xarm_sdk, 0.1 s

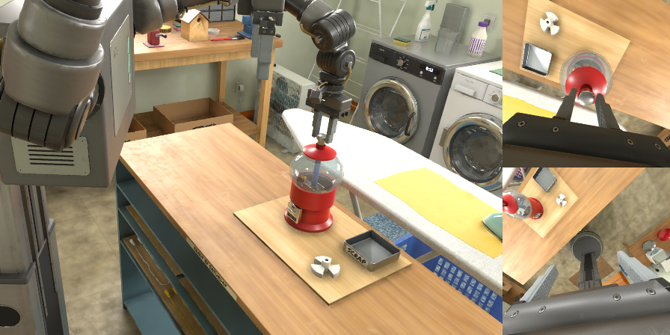R 379 -77 579, 0 0 -100, 0 -100 0, 110. L 607 269 280, -1 0 -100, -63 78 0, 35. Base. Camera 283 -896 828, 11 87 -49, 99 -7 8
right.set_servo_cartesian([379.4, -77.2, 579.1, 180.0, 0.0, 0.0])
right.set_gripper_position(850)
left.set_servo_cartesian([607.2, 269.0, 280.2, 179.9, -0.3, -140.9])
left.set_gripper_position(273)
base.move(0.0, 0.0, 0.0)

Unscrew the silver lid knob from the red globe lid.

right.set_servo_cartesian([379.3, -77.3, 579.1, 180.0, 0.0, 0.0])
left.set_servo_cartesian([607.3, 269.2, 281.0, 180.4, -0.2, -168.9])
base.move(-0.1, 0.0, 0.0)
